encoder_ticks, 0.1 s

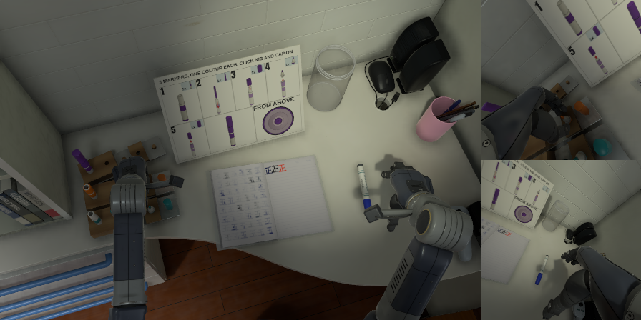R joints -57 34 52 118 -27 -98 -13, 458 -129 206, 0 0 -100, 100 0 0, 96, tips 15 -12 123, 21 106 124, 4 106 125, -13 107 122, -28 104 102. L joints 74 36 -67 81 25 -59 14, 518 436 40, 0 0 -100, -94 -34 0, 22, tips 15 -28 125, 24 -65 126, 7 -66 126, -10 -40 66, -21 -39 59. Torso joints 580. Base. Camera 137 178 1132, 39 1 -92, 7 -100 1
1399,2431,2641,3396,1744,929,1899,96,15,-12,123,21,106,124,4,106,125,-13,107,122,-28,104,102,2890,2455,1289,2967,2328,1373,2204,22,15,-28,125,24,-65,126,7,-66,126,-10,-40,66,-21,-39,59,580,0,0,2048

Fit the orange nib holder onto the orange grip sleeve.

1399,2431,2641,3396,1744,929,1900,96,15,-12,123,21,106,124,4,106,125,-13,107,122,-28,104,102,2889,2447,1287,2956,2322,1389,2200,22,15,-28,125,24,-65,126,7,-66,126,-11,-40,66,-21,-39,60,580,0,0,2048
